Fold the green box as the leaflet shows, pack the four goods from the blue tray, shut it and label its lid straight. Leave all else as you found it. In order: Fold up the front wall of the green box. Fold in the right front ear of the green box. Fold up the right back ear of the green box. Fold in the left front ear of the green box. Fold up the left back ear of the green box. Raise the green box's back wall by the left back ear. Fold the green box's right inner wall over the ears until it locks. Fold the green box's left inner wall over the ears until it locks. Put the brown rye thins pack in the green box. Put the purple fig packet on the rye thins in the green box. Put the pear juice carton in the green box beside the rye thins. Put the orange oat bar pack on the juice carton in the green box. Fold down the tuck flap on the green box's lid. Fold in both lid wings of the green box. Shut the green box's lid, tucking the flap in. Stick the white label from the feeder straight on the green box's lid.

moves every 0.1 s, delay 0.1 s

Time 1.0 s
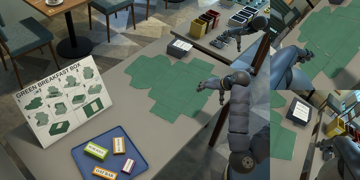C546 R638724553500600500440500580096t515488623i521606624m504606625r487607622l472604602e727704550 L588721450500600500560500420096t515512623i521394624m504394625r487393622l472396602e596715362

R500478500e500478500 L500478500e500478500
R500479501e500479500 L500479500e500479500
R501480500e501480500 L500480500e500480500
R501480500e500480500 L501480500e500480500
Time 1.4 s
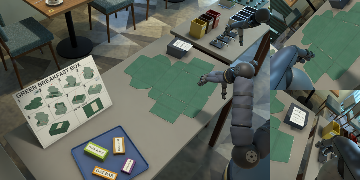C546 R638712553500600500440500580096t515488623i521606624m504606625r487607622l472604602e727694550 L587710450500600500560500420096t515512623i521394624m504394625r487393622l472396602e596705362

R500480500e500480500 L501480500e500481500
R500481500e500480500 L500480500e500481500
R500481500e500481500 L500481500e501481500
R500479500e500480500 L500480500e500480500
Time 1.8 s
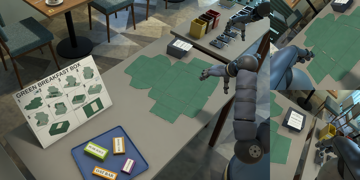C546 R638704552500600500440500580096t515488623i521606624m504606625r487607622l472604602e727685550 L588701450500600500560500420096t515512623i521394624m504394625r487393622l472396602e596696363

R500480500e500480500 L500480500e500480500
R500481500e500480500 L500480500e500480500
R500480500e500480500 L500479500e500479500
R500480500e500480500 L501480500e500480500
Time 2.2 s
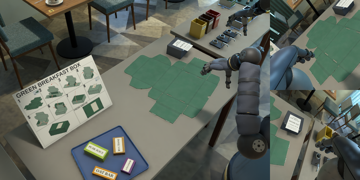C546 R638695552500600500440500580096t515488623i521606624m504606625r487607622l472604602e727676550 L587693450500600500560500420096t515512623i521394624m504394625r487393622l472396602e596688362

R501481500e500481500 L501481500e501482500
R501479500e500479500 L500479500e500480500
R500478500e500479500 L500478500e500478500
R500478500e500478500 L500478500e500478500
